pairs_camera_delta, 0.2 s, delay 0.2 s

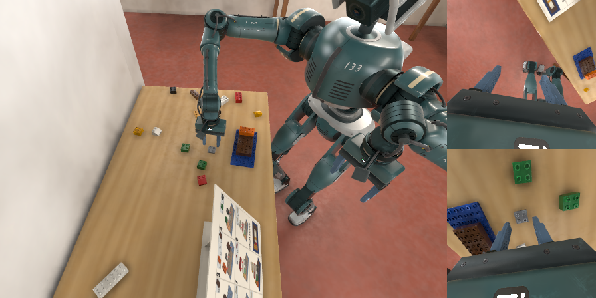R -50 -26 981, -2 61 79, -99 -14 8, 46. L 308 81 588, -2 61 79, -54 -68 50, 82. Base. Camera 815, 2 -61 -79

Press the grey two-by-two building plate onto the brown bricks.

R: position x=-1 y=+15 z=+21 rotation rx=+0.0 ry=+0.3 rz=+0.4 | base forward=+0 left=+0 turn_left=+0.0
